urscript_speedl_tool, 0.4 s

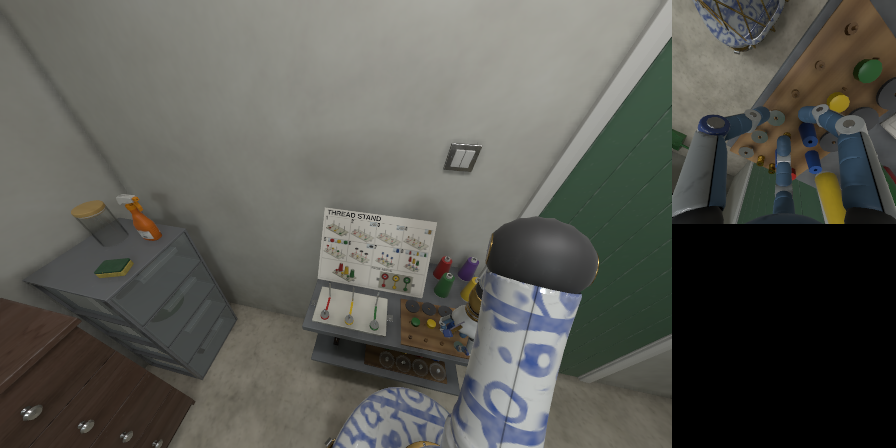R 372 714 300, -1 100 -1, 8 1 100, 38, tips 0 -27 146, 24 14 146, -23 13 146. Base. Camera 784, 0 65 76, 100 0 0

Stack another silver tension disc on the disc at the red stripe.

speedl(in_tool([-0.049, -0.001, 0.021, 0.00, -0.01, 0.09]), a=5)
rq_move(187)
set_thumb([0.000, 0.000, 0.000])
set_index([0.000, 0.000, 0.000])
set_middle([0.000, 0.000, 0.000])
set_base([0.000, 0.000, 0.000])
